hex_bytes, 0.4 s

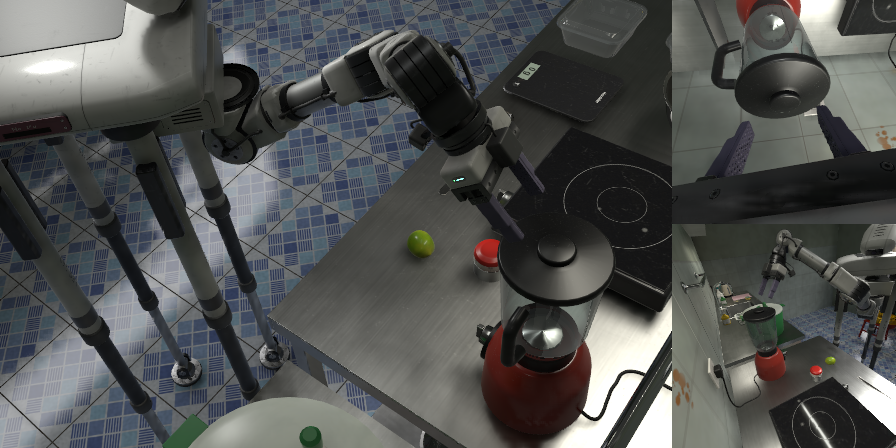R 148 730 623, 53 81 -26, 45 0 89, 72. Camera 1167, -9 76 65, 99 12 0

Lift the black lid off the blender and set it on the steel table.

772804A768237EA807587
